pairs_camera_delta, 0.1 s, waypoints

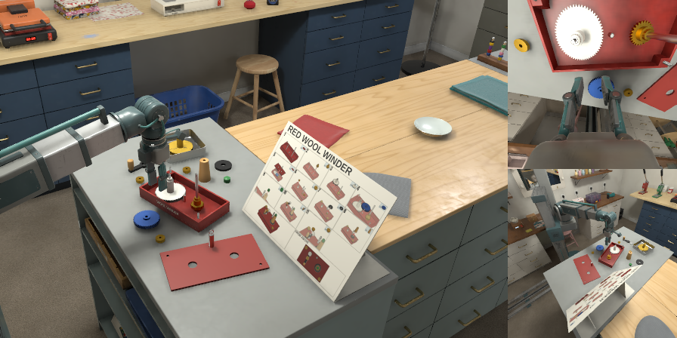R -275 38 1512, -3 83 56, 77 38 -52, 31. Base. Camera 986, 4 -83 -56

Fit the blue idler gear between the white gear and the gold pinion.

position x=-14 y=+33 z=-19 rotation rx=+0.0 ry=-1.8 rz=-1.0 | base forward=+0 left=+0 turn_left=+0.0
